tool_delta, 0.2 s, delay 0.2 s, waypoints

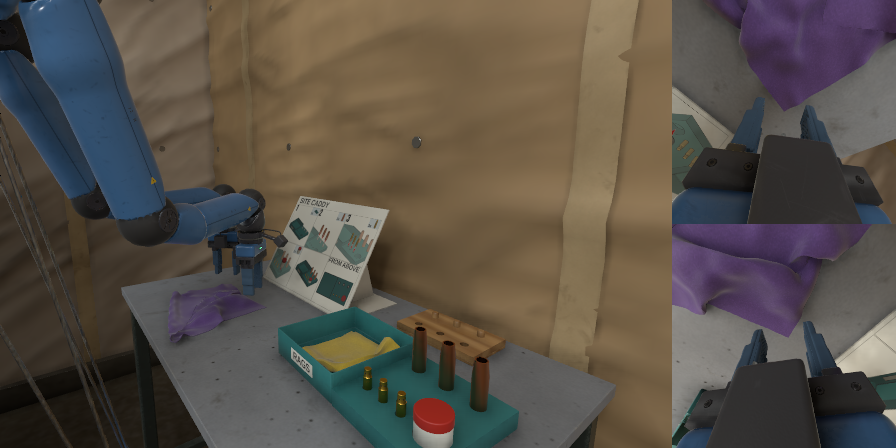R -219 342 944, 0 100 0, 15 0 99, 48. L -330 342 1095, 0 100 0, -99 0 14, 48. Base. Camera 399, 0 18 98, 100 0 0

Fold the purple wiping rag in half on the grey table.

R503498542500500502500 L502505542500500502500 B500500500
